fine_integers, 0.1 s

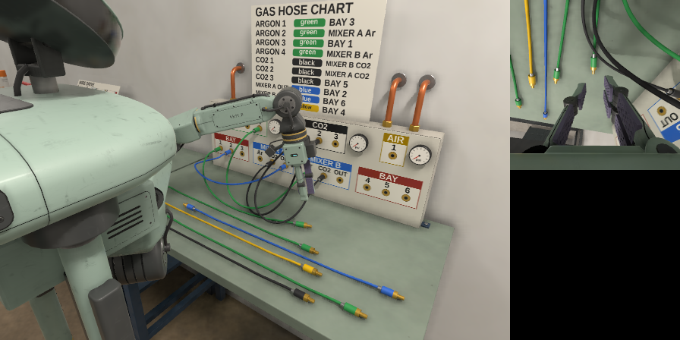R 677 -110 116, 8 -21 -97, 94 33 0, 30. Base. Camera -8 -458 519, 73 55 -41, 60 -80 -1
67685,-10987,11632,17032,24092,-1899,2979,0,0,0

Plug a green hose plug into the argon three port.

67720,-11503,9229,17194,23987,-1918,2383,1,2,0
